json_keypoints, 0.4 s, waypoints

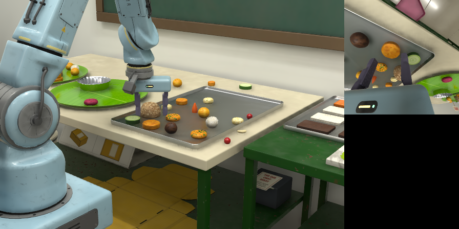R 442 56 51, 0 0 -100, -64 76 0, 56. Camera -417 -755 435, 73 60 -32, 63 -77 0
{"arm": {"points": [441.9, 56.0, 170.8, 466.9, 27.2, 50.8, 417.7, 85.6, 50.9]}}

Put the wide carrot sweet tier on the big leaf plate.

{"arm": {"points": [443.6, 54.0, 139.6, 468.6, 25.1, 19.6, 419.5, 83.6, 19.6]}}
